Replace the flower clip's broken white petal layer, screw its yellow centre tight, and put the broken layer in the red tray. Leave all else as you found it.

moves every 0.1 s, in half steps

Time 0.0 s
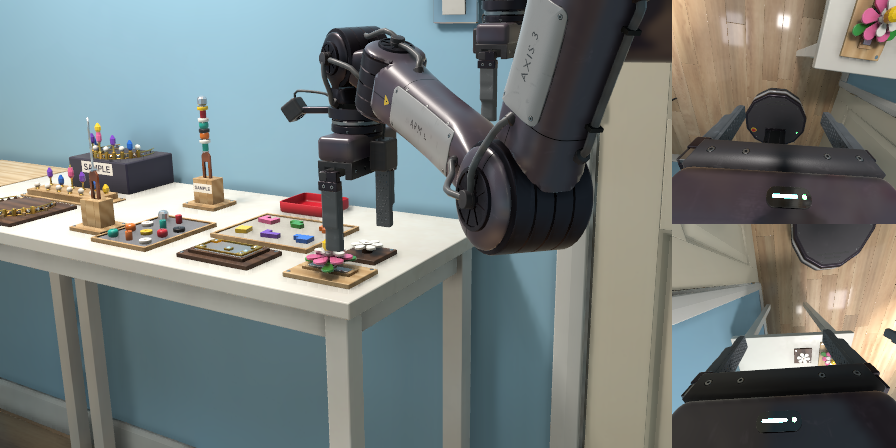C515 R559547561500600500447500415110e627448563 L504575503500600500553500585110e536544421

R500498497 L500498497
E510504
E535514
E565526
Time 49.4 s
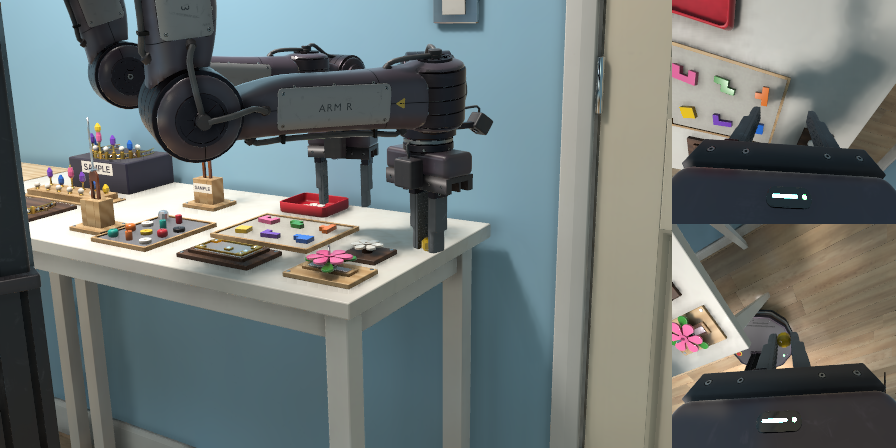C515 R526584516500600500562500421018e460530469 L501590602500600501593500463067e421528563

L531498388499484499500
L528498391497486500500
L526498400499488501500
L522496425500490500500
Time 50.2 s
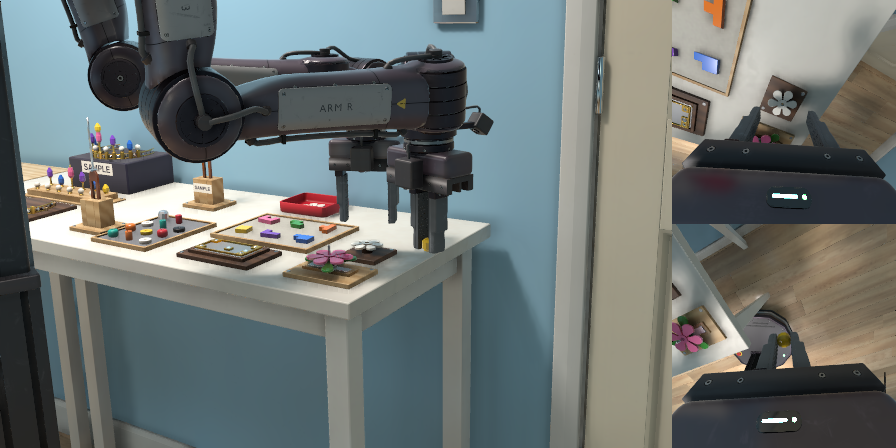C515 R526584516500600500562500421018e460530469 L509589575500600500597500475067e422528557

hold
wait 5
L496500502
L496500502500498500500
hold
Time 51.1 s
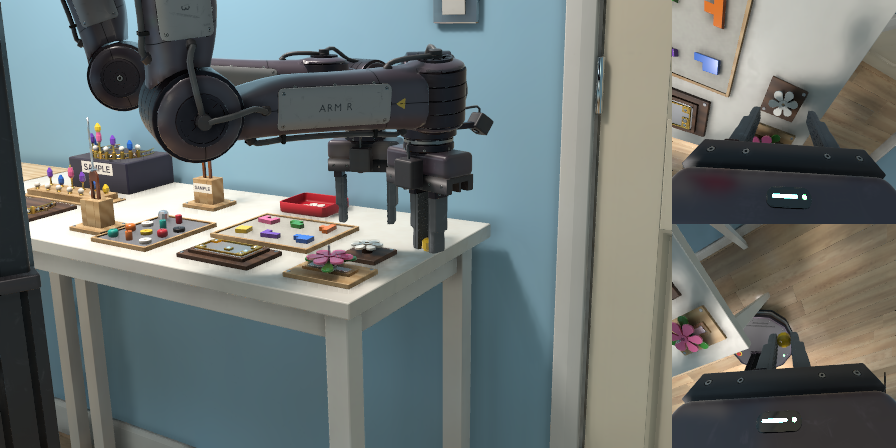C515 R526584516500600500562500421018e460530469 L508590575500600500597500475067e422528557

hold
L500502500
L497510500
L497518500
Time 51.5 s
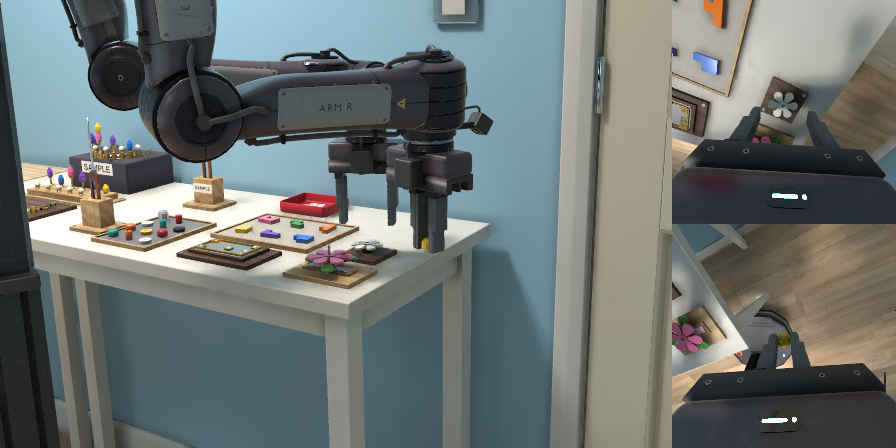C515 R526584516500600500562500421018e460530469 L508591575500600500597500475067e422528557

L497524500
L496526499
L494526500501498499497
L497522500
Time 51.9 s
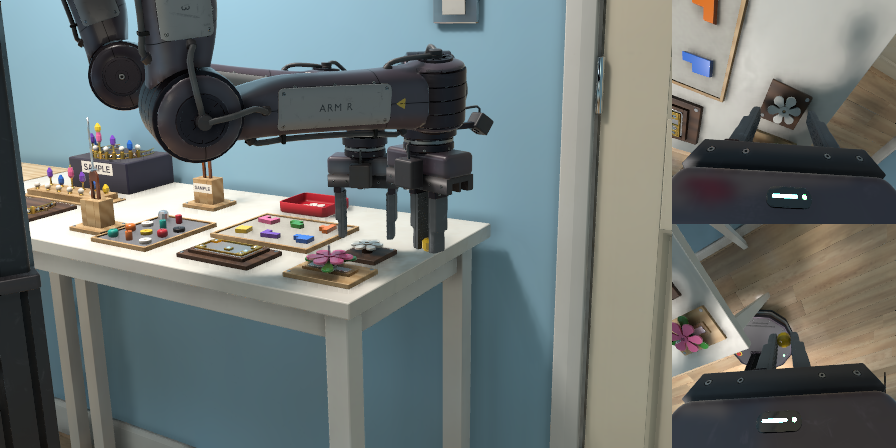C515 R526584516500600500562500421018e460530469 L508597575500600500597500476067e423528555

L500516500
L500512500500500500495
L497508500
hold
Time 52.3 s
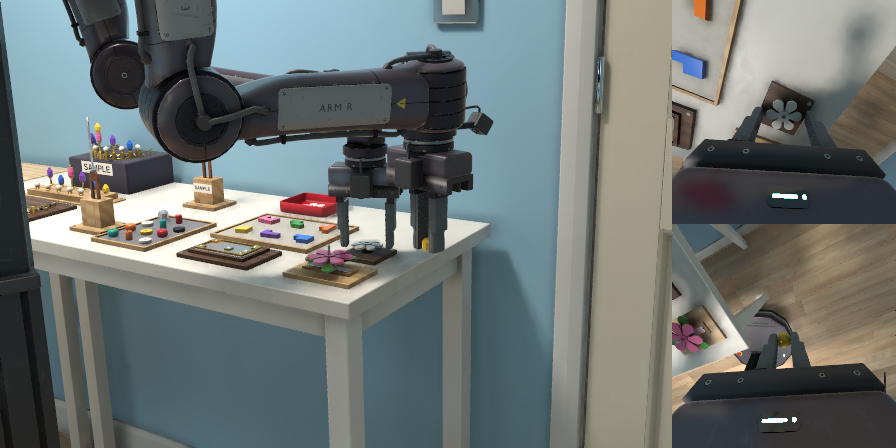C515 R526584516500600500562500421018e460530469 L508600575500600500597500476062e424527554

hold
L497498500499500499488
hold
hold
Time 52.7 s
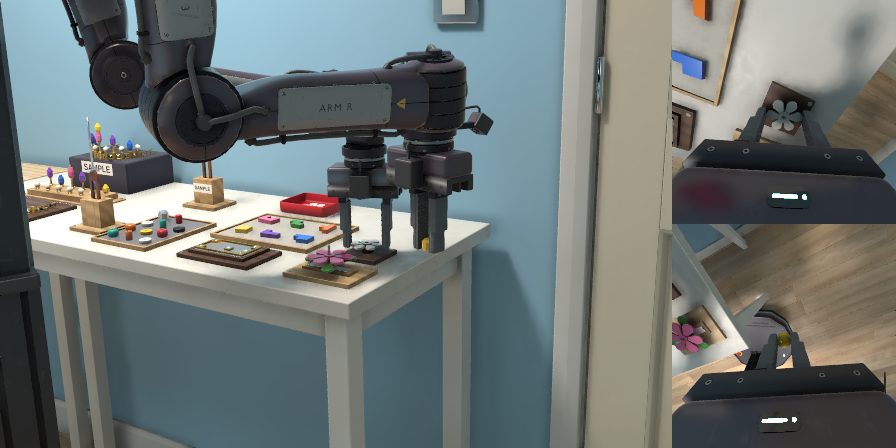C515 R526584516500600500562500421018e460530469 L508600575500600499597500476051e424527553

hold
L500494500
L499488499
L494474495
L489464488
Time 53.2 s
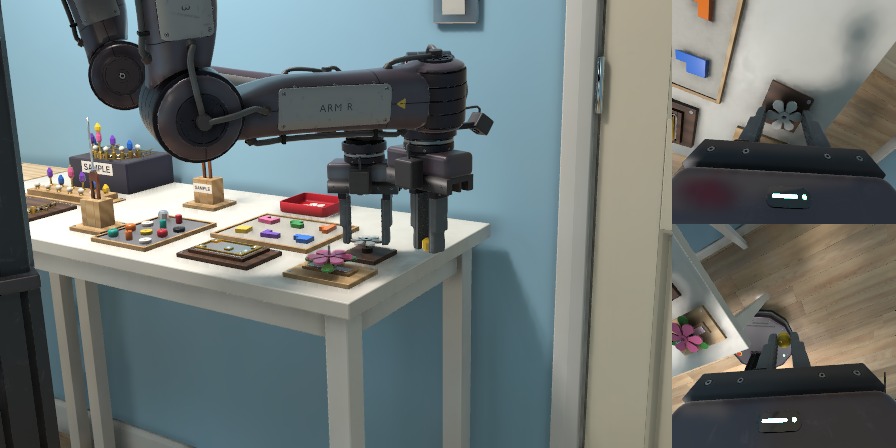C515 R527584516500600500562500421018e460530469 L508597575500600499597500476051e423528554

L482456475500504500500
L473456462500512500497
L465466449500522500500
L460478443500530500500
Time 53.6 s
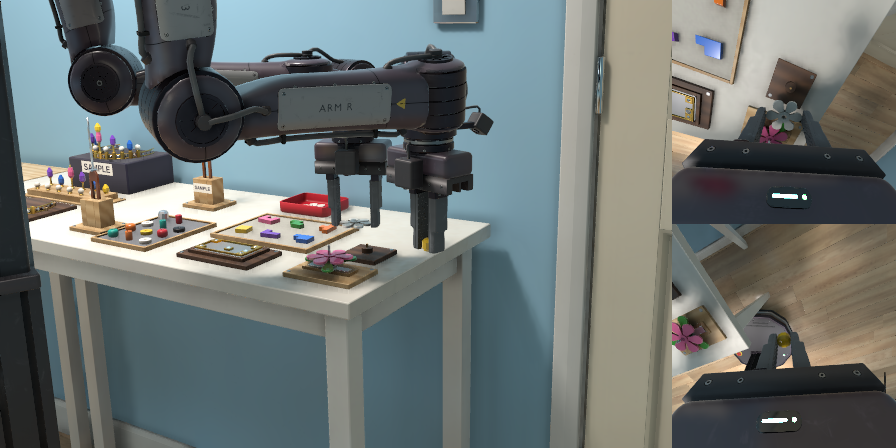C515 R526584516500600500562500421018e460530469 L503589567500600500595499467051e415529556

L457486440500536500500
L460490443500536500500
L469494456500528500500
L480496471500518500500
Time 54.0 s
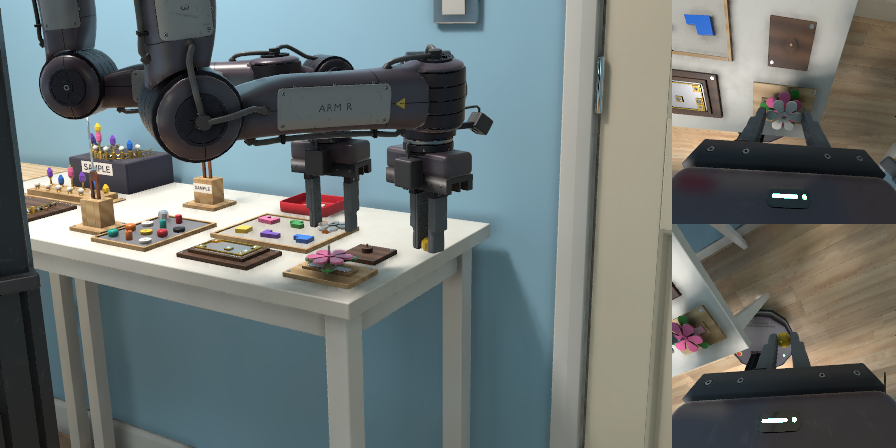C515 R526584516500600500562500421018e460530469 L495587555501600500583499445051e406530557

L491498486
hold
L497498500499500501500
hold
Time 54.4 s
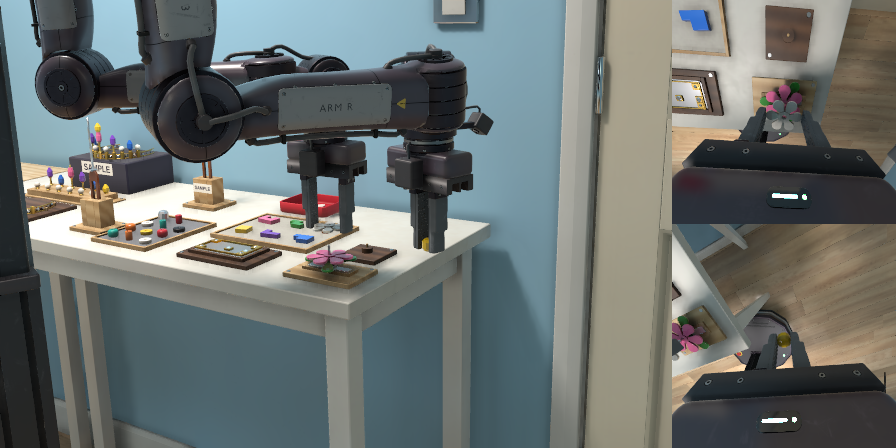C515 R527584516500600500562500421018e460530469 L494586554500600499582500442051e405530557

hold
hold
hold
L500504500
L500510500501498499500
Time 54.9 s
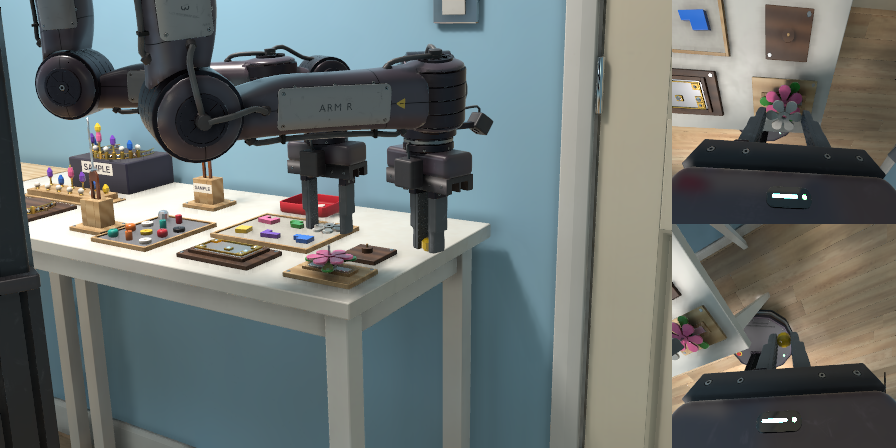C515 R526584516500600500562500421018e460530469 L494587554500600499582500442051e405530557

L497518500501496499500
L497524500500494500500
L499520499
L499516499500498500500
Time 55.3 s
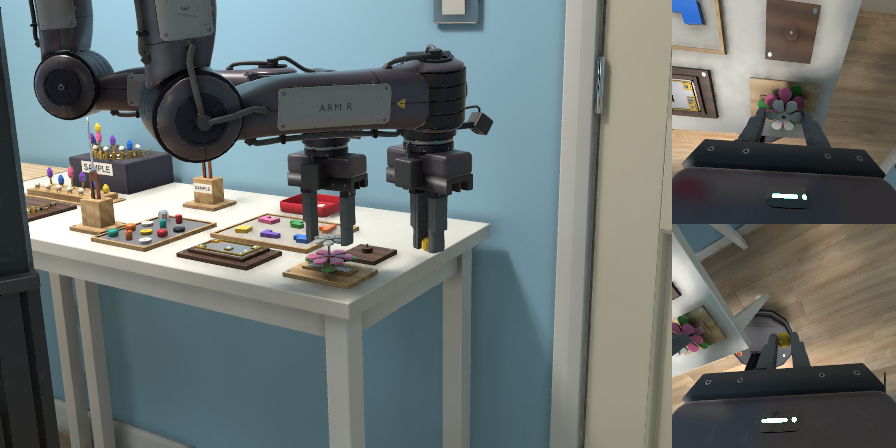C515 R526584516500600500562500421018e460530469 L494592554500600500583500445051e405530555

L499514501
L499514501
L499514499
L499512499
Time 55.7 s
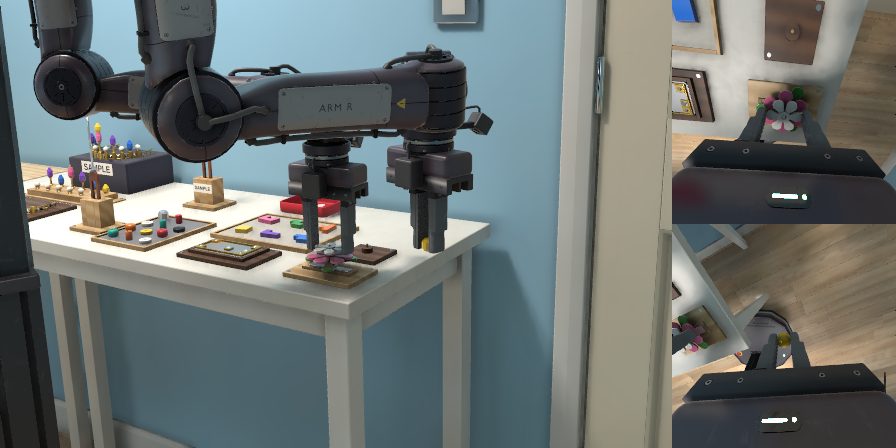C515 R526584516500600500562500421018e460530469 L494595554500600500584500445051e405530554

L497508500
L497506500500500500513
hold
hold
hold
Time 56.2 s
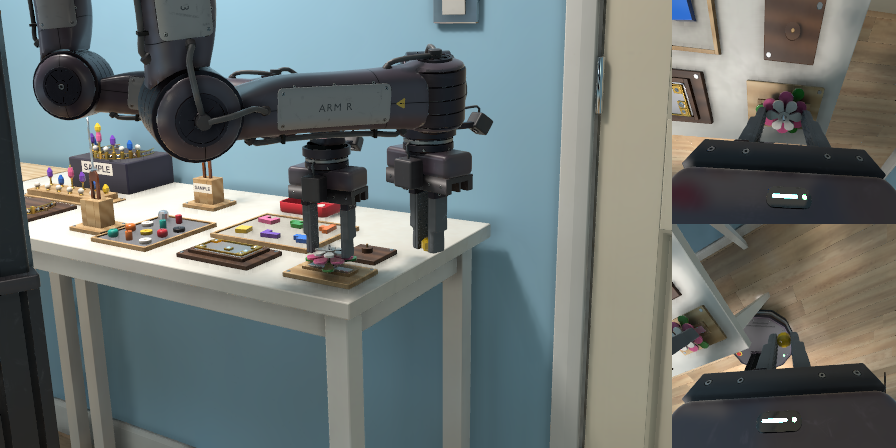C515 R526584516500600500562500421018e460530469 L494596554500600500584500445051e406530553

hold
hold
hold
hold
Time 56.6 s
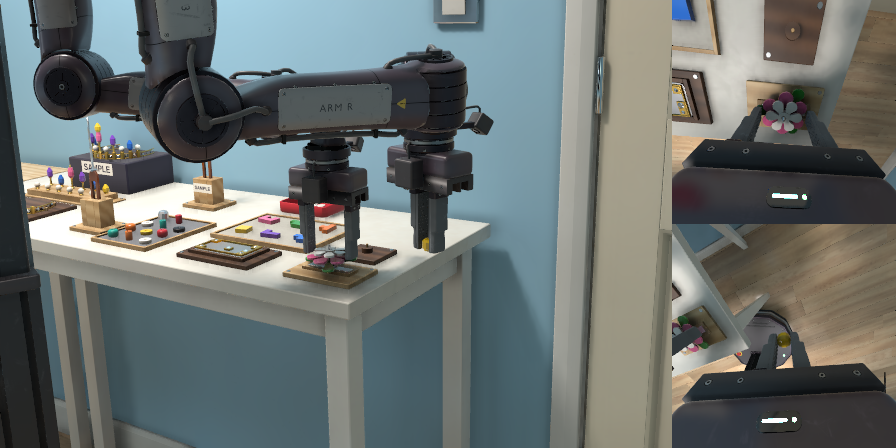C515 R527584516500600500562500421018e460530469 L494596554500600500584500445064e406530553

L497492500
L496484502
R492500506500496500500 L489474509
R484500518500488500500 L477466520500500500506
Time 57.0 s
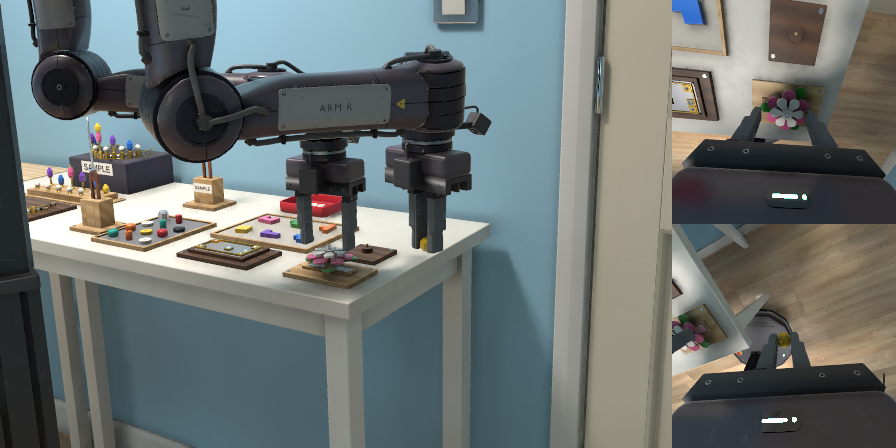C515 R526584517500600500564500423018e460530469 L492592555500600500584500445064e404530554

R466498537500474500500 L457466539
R450498555500460500500 L439470555500500500510
R434500570500450500500e503500500 L427474566
R427500577500446500500e507500504 L424476569500500500508
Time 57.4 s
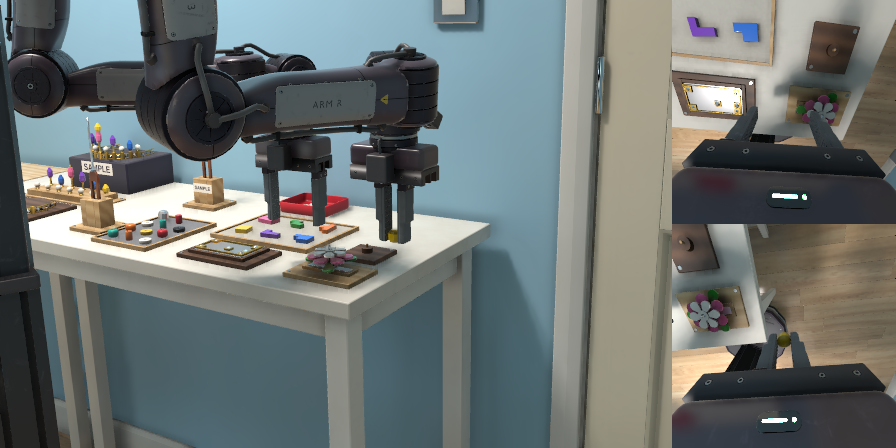C515 R514584530500600499585500447018e460529469 L479586568500600499584500445079e392529557

R428500580500444500500 L424474569
R432500579501444501500 L426474567501500501504
R434500576501446501500 L430476566
R437498570501450501500e518494525 L435478560
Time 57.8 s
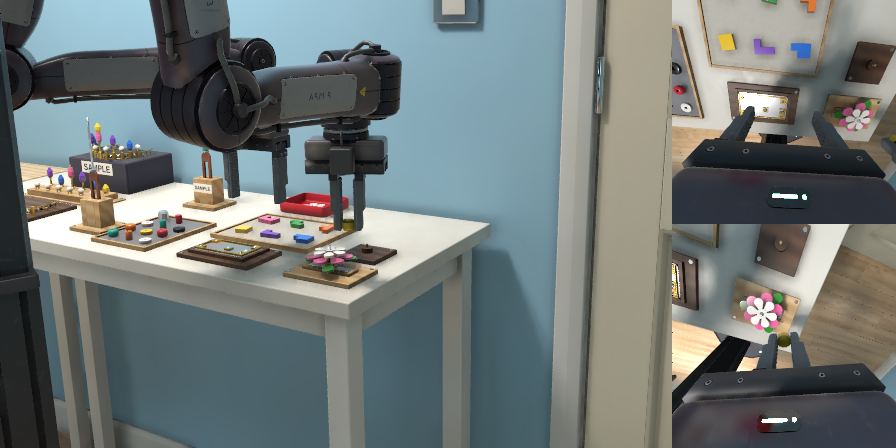C515 R499584547500600499599500486018e464528474 L463580583500600500583500445083e381526553

R452498551500462500500e512496514 L451484545
R469500531501476499500e509498508 L467490527
R485500514503488500500 L485494511
L497496500500498500503
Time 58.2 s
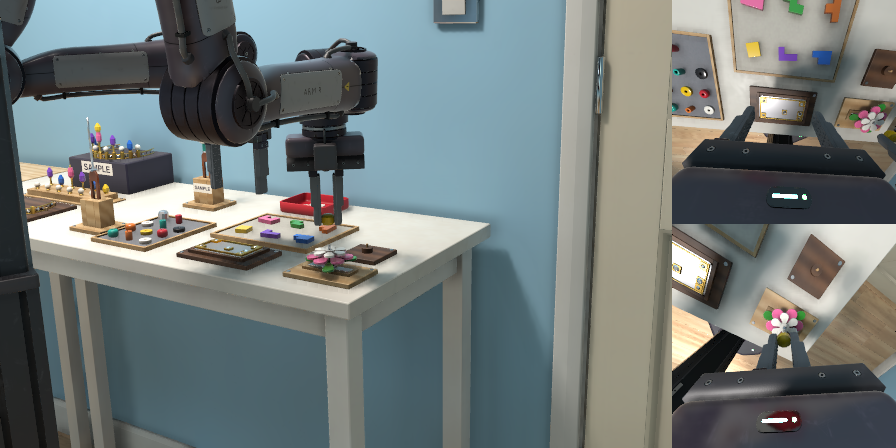C515 R493584554500600500600500502018e466528476 L457578588500600500584500445083e378525548

hold
hold
hold
hold
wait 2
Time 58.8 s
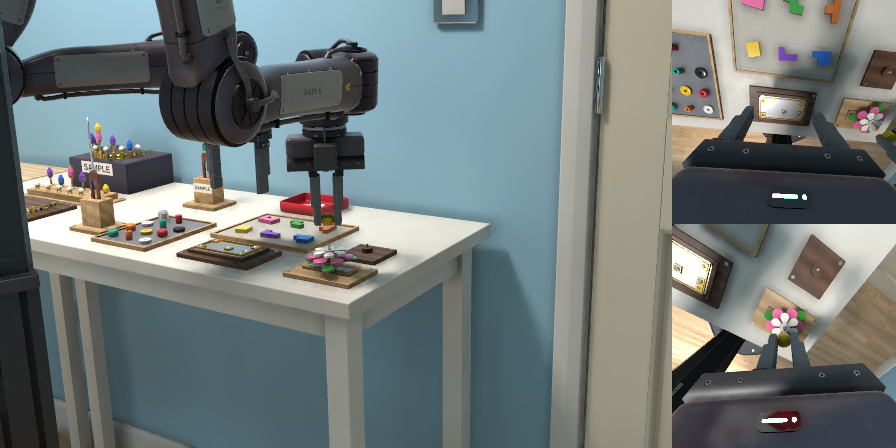C515 R493584553500600500600500502018e465528476 L457578588500600499584500446086e378525548

hold
R501498496 L501500496
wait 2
L500498497
hold
R500500497
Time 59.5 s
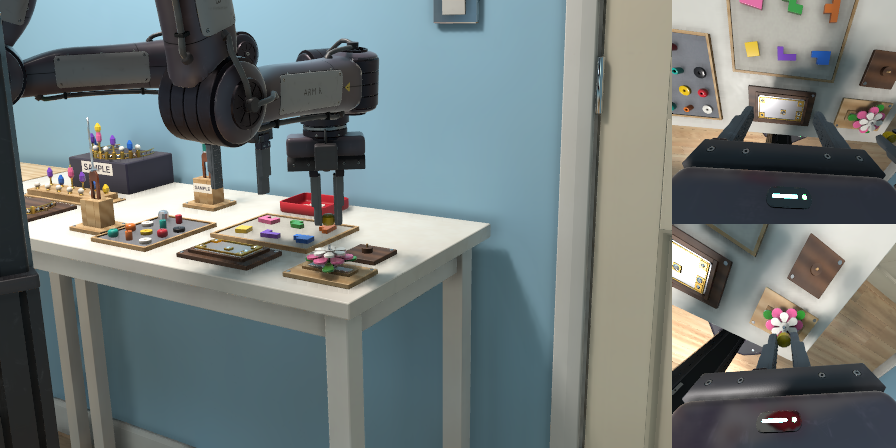C515 R494584553500600500600500502018e465528476 L457579588500600499584500446086e378525549

R500504497
R500512497
R499520499
R499526499
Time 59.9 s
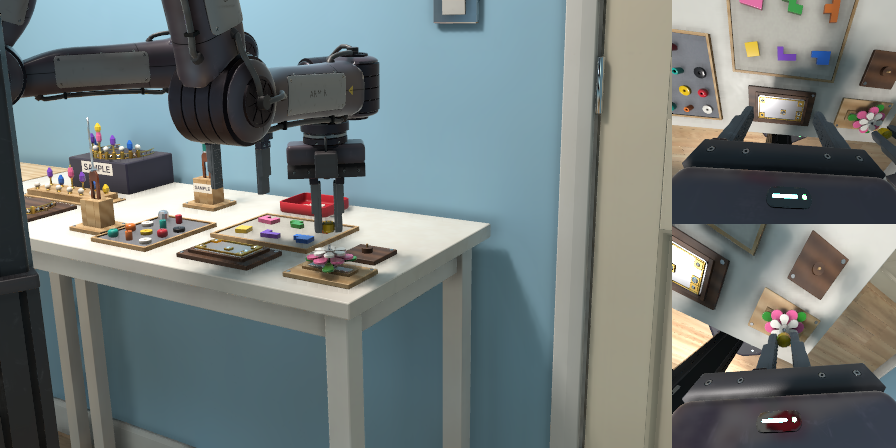C515 R493588553500600500600500502018e468528475 L457578588500600499584500446086e378525549

R501526499
R499522499
R499516499
R499510499
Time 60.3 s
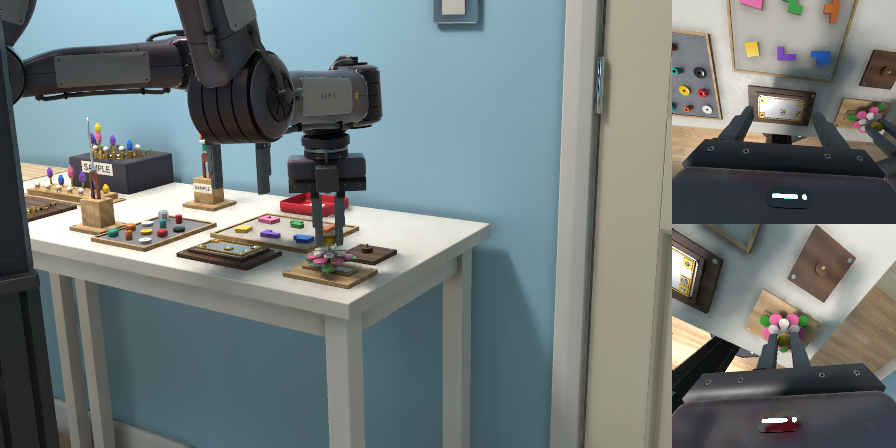C515 R494592553500600500600500502018e473528474 L458579588500600499584500446086e378525549

R500508497
R500504497
hold
hold
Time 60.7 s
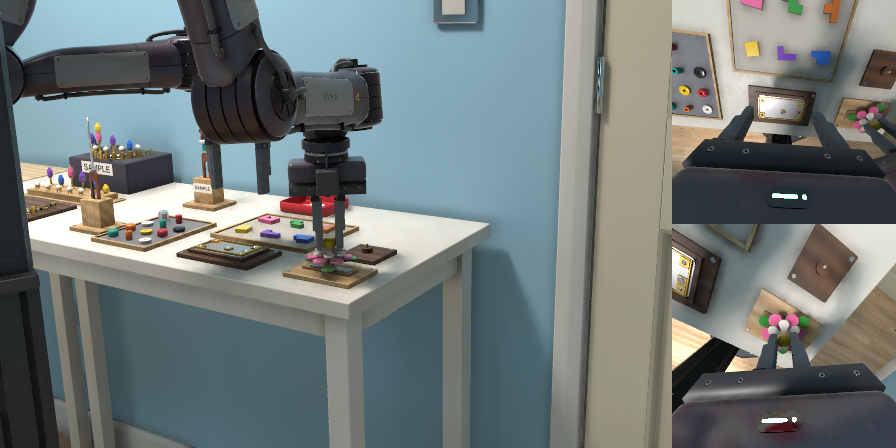C515 R494593553500600500600500502018e474528473 L457579588500600499584500446086e378525548

R499500499500524500500
R499500499500550500500
R499500499500578500500
R499500499500600500500
